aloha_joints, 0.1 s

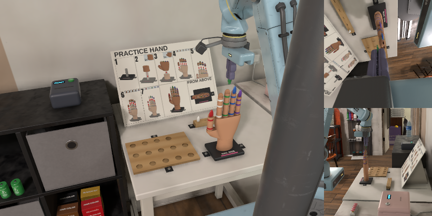R joints -59 16 -76 115 -3 75 44, 430 -32 281, -2 0 -100, -100 0 2, 1. Torso joints 472. Base. Camera -216 359 608, 83 -23 -51, -28 -96 -3
[-1.029, 0.286, -1.331, 2.003, -0.061, 1.313, 0.762, 0.02, 0.472, 0.000, 0.000, 0.000]

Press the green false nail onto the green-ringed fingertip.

[-1.109, 0.236, -1.352, 2.044, -0.107, 1.292, 0.847, 0.00, 0.472, 0.000, 0.000, 0.000]
